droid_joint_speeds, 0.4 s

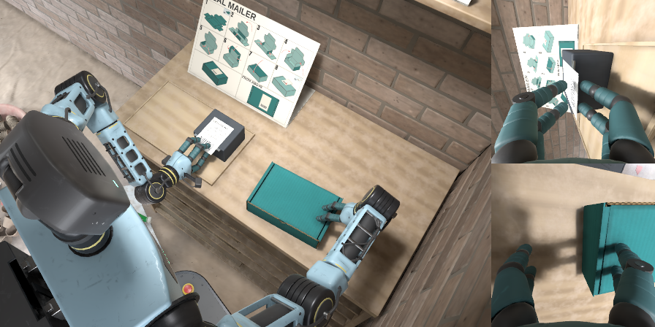R joints 48 9 -32 43 41 -86 -97, 567 -156 868, -8 19 -98, -34 92 21, 112, tips 18 -66 131, 19 66 131, -19 67 131, -19 -66 131. L joints 42 54 -117 111 -44 -93 132, 399 284 890, 93 27 -26, -25 -7 -97, 16, tips 18 17 130, 19 -16 130, -19 -15 130, -19 16 130. Torso joints 814. Base. Camera 117 -311 1989, 28 38 -88, 79 -61 -1

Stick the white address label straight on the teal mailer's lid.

[0.00, 0.00, 0.00, 0.00, 0.00, 0.00, 0.00, 0.00, 0.000, 0.000, 0.000, 0.000, 0.000, 0.000, 0.000, 0.000, 0.000, 0.000, 0.000, 0.000, 0.00, 0.00, 0.00, 0.00, 0.00, 0.00, 0.00, 0.92, 0.000, -0.019, 0.000, 0.000, 0.015, 0.000, 0.000, 0.019, 0.000, 0.000, -0.016, 0.000, 0.000, 0.000, 0.000, 0.000]
